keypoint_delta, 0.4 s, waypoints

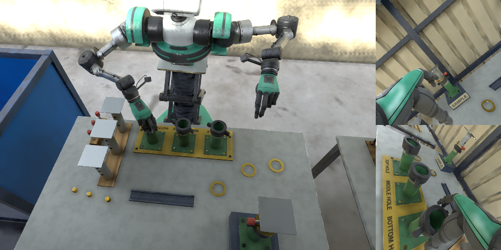R -202 898 663, 0 100 0, 63 0 -78, 94, tips 15 -8 124, 24 101 125, 6 102 125, -10 40 66, -22 39 59. L 257 682 558, -11 88 -47, 21 48 85, 88, tips 15 9 124, 21 -102 125, 5 -85 123, -10 -40 66, -22 -39 59. Base. Camera 1074, -1 81 58, 100 1 0

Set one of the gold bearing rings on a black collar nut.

R501501501496499503502499496t500500500i500500500m500500500r500500499l501499501 L500499499497492486503511516t500503499i495497498m501541452r500500500l500500500 B500500500
